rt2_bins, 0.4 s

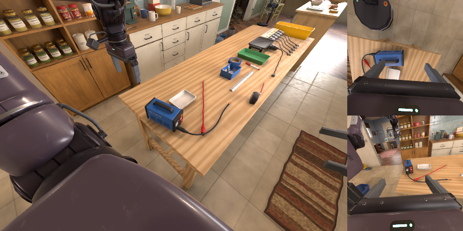R 484 -170 313, -9 97 -23, 99 7 -7, 110. L 369 490 321, 0 0 -100, 0 100 0, 110. Camera 115 47 625, 50 40 -77, 62 -78 0

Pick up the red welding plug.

0 140 229 124 138 69 181 0 128 129 128 128 128 128 0
